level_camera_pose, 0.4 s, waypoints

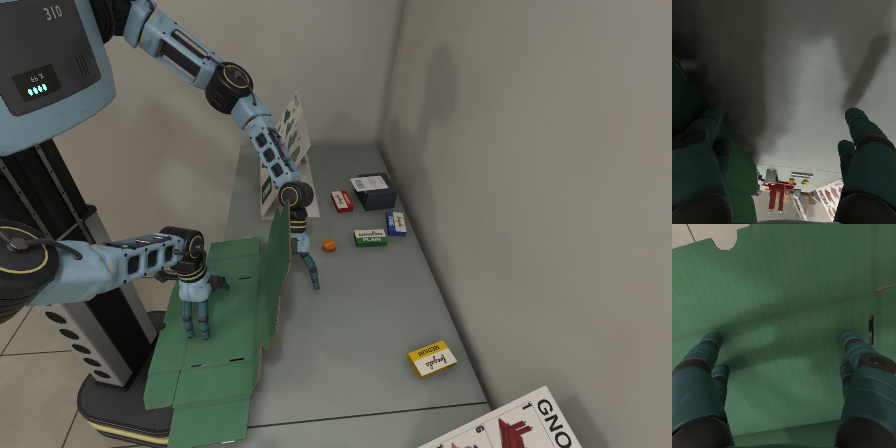R -249 709 478, 8 100 2, 9 -3 100, 112, tips 19 -66 131, 19 62 132, -19 67 130, -19 -67 131. L -63 684 552, -3 86 -50, 99 10 11, 112, tips 19 66 131, 19 -66 131, -19 -62 133, -19 66 131. Base. Camera 1524, 5 66 75, 100 -8 0
R438677369508600502509497600112t500500500i500500500m500500500r500500500 L484671388497586450599510511112t500500500i500500500m500500500r500500500 B500500500

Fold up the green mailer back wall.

R444680370500600500506500600111t500501500i500507498m500493503r500502501 L487672390506587451598503517112m500490496
